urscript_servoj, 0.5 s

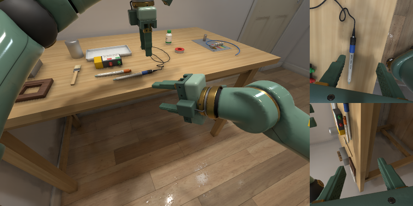R joints 99 19 -69 111 -124 47 -94, 546 149 48, 15 93 -35, -3 -35 -94, 60. L joints 140 34 -90 63 155 -139 39, 686 276 115, 1 -2 -100, -71 -70 0, 58. Torso joints 47. Camera 297 39 274, 65 34 -68, 46 -89 0
servoj([1.7249, 0.3265, -1.2128, 1.9454, -2.1574, 0.8172, -1.6439]) # right
rq_move(115) # right
servoj([2.4355, 0.6003, -1.5699, 1.1072, 2.7001, -2.4188, 0.6732]) # left
rq_move(120) # left
set_torso([0.047])

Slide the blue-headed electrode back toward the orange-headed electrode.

halt
